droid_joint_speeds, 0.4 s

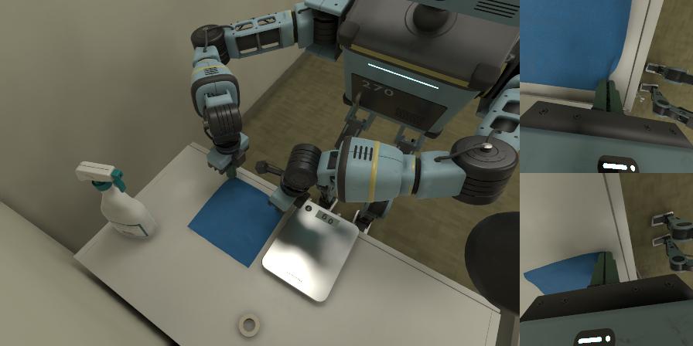R joints 107 54 -77 104 82 -93 -36, 512 -288 826, 0 0 -100, -100 7 0, 1. L joints 125 -4 -105 72 -80 66 -21, 522 -118 815, 3 -18 -98, -100 8 -5, 3. Torso joints 341. Camera 879 51 1528, -48 -32 -82, -55 84 -1

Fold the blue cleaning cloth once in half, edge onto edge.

[0.06, 0.09, -0.06, 0.18, 0.04, 0.02, 0.10, 0.97, 0.12, 0.03, -0.03, 0.20, 0.05, -0.03, 0.15, 0.96, -0.003]
